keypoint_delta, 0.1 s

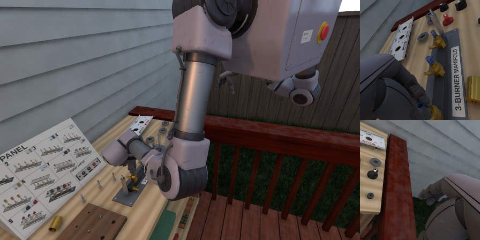R 249 400 1050, 0 100 0, -63 0 77, 96, tips 15 -12 123, 26 105 124, 5 106 125, -16 106 122, -40 102 103. L -235 594 617, 4 100 5, 16 4 -99, 4, tips 15 -34 124, 21 -53 125, 5 -55 125, -12 -43 55, -28 -40 50. Base. Camera 686, -2 49 87, 100 4 0

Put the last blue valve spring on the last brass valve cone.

R500500500 L500499500501500496499500504t500501500i500499500m500499500r500500500l500500500 B500500500
